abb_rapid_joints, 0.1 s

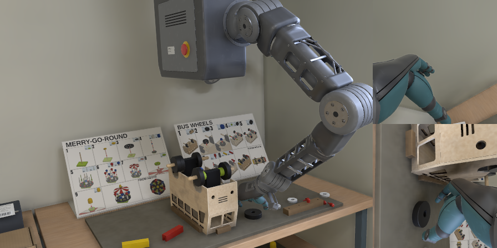R joints 15 53 -98 107 51 1 -96, 128 -69 51, 51 43 -74, -64 77 0, 49, tips 15 3 124, 15 91 126, 7 43 74, -10 40 66. L joints 49 34 -27 125 40 -115 44, 495 190 552, 0 0 -100, -100 0 0, 96, tips 15 12 123, 21 -106 124, 4 -106 125, -13 -107 122. Torso joints 581. Base. Camera -603 -1075 589, 43 88 -19, 89 -45 -6
T_ROB_R: MoveAbsJ [14.9,52.9,-98.2,106.7,51.0,0.6,-96.4], vmax, fine, tool0;
T_ROB_R: g_MoveTo 49.3;
T_ROB_R: Set_thumb [14.7,2.7,124.4];
T_ROB_R: Set_index [15.2,90.7,125.7];
T_ROB_R: Set_middle [6.6,43.5,74.0];
T_ROB_R: Set_ring [-9.9,40.2,66.1];
T_ROB_L: MoveAbsJ [49.3,34.1,-26.8,125.4,40.2,-115.0,44.0], vmax, fine, tool0;
T_ROB_L: g_MoveTo 96.0;
T_ROB_L: Set_thumb [15.1,12.0,123.1];
T_ROB_L: Set_index [21.1,-105.7,124.2];
T_ROB_L: Set_middle [4.0,-106.2,125.3];
T_ROB_L: Set_ring [-12.5,-106.9,121.5];
Set_torso [581.0];
Set_base [0.0,0.0,0.0];

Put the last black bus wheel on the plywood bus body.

T_ROB_R: MoveAbsJ [17.4,51.0,-101.8,103.4,51.1,3.2,-95.1], vmax, fine, tool0;
T_ROB_R: g_MoveTo 49.7;
T_ROB_R: Set_thumb [14.8,2.4,124.4];
T_ROB_R: Set_index [15.2,90.9,125.7];
T_ROB_R: Set_middle [6.6,43.5,74.1];
T_ROB_R: Set_ring [-9.9,40.2,66.2];
Set_base [-0.2,0.0,0.0];
